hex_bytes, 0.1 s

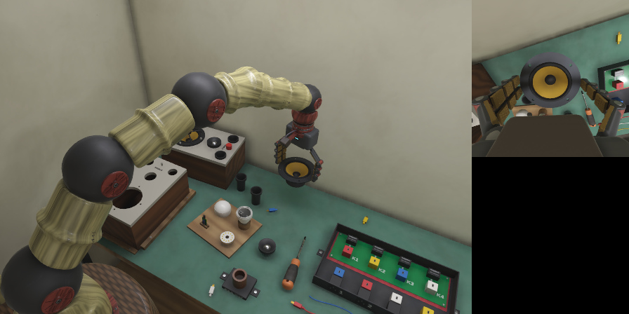R 202 804 872, 1 100 1, 72 0 -69, 127. Base. Camera 954, 0 65 76, 100 0 0

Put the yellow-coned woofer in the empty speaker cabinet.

770789719803805783211800800800
